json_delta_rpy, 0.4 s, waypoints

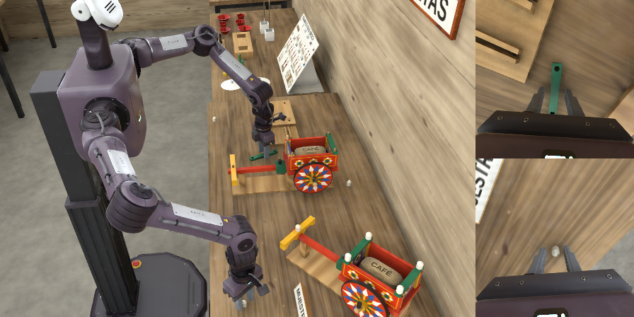R 417 -463 20, 0 0 -100, -77 -64 0, 35. L 549 225 19, 0 1 -100, 33 -95 -1, 40. Base. Camera 407 -1237 1153, 2 78 -62, 100 -7 -5

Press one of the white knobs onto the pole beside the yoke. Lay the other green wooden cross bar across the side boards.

{"right": {"position": {"x": -0.9, "y": 0.4, "z": -2.0}, "rotation": {"roll": 0.1, "pitch": 0.0, "yaw": 0.0}, "grip": 0.00}, "left": {"position": {"x": -0.2, "y": -0.4, "z": -2.5}, "grip": 0.00}, "base": {"forward": 0.0, "left": 0.1, "turn_left": 0.0}}
